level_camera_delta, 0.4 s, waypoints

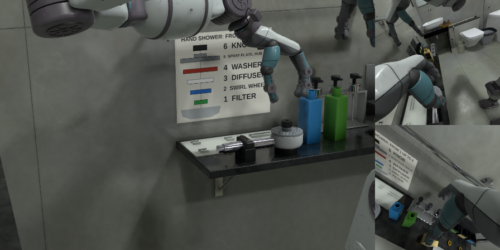R 440 260 1635, 0 100 0, -38 0 92, 119, tips 21 -14 152, 30 130 154, 6 130 155. L 230 359 1446, 13 97 -19, -87 2 -50, 60, tips 21 -18 153, 34 -98 155, 9 -98 154. Camera 532, -1 29 96, 100 2 0

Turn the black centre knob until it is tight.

R500500500500500500500 L497480477490478495499t500500500m500501500
